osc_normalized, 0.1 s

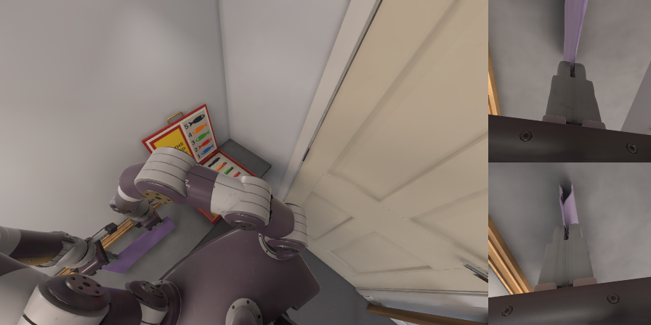R 340 177 130, 1 1 -100, -96 -29 -1, 2. L 286 347 129, 0 0 -100, -96 -29 0, 2. Base. Camera 7 -32 796, 53 -28 -80, -47 -88 0

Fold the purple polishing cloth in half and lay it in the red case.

[-0.015, -0.046, 0.090, -0.002, 0.001, -0.081, 0.92, 0.044, -0.034, 0.089, 0.003, -0.004, -0.081, 0.92, 0.000, 0.000, 0.000]
